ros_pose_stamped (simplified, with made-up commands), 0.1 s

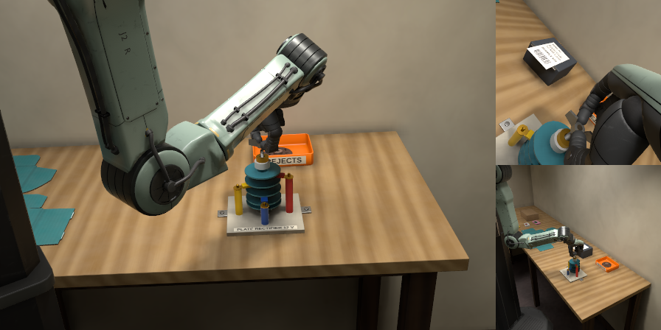R 442 215 1008, 1 7 -100, 19 98 7, 2, tips 22 40 128, 25 69 131, 8 53 76, -13 51 67. Base. Camera -135 -673 1528, 46 76 -47, 84 -54 -5
pose: {position: {x: 0.4418, y: 0.2154, z: 1.0076}, orientation: {x: 0.097, y: 0.995, z: 0.034, w: 0.002}}
gripper: {position: 0.0020}
thumb: {thumb_x: 0.0219, thumb_y: 0.0402, thumb_z: 0.1281}
index: {index_x: 0.0248, index_y: 0.0692, index_z: 0.1306}
middle: {middle_x: 0.0081, middle_y: 0.0535, middle_z: 0.0763}
ring: {ring_x: -0.0134, ring_y: 0.0513, ring_z: 0.0670}
base: {forward: 0.0000, left: 0.0000, turn_left: 0.000}

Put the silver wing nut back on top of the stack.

pose: {position: {x: 0.4418, y: 0.2150, z: 1.0016}, orientation: {x: 0.097, y: 0.994, z: 0.051, w: 0.003}}
gripper: {position: 0.0000}
thumb: {thumb_x: 0.0234, thumb_y: 0.0501, thumb_z: 0.1241}
index: {index_x: 0.0264, index_y: 0.0595, index_z: 0.1258}
middle: {middle_x: 0.0081, middle_y: 0.0535, middle_z: 0.0762}
ring: {ring_x: -0.0133, ring_y: 0.0513, ring_z: 0.0670}
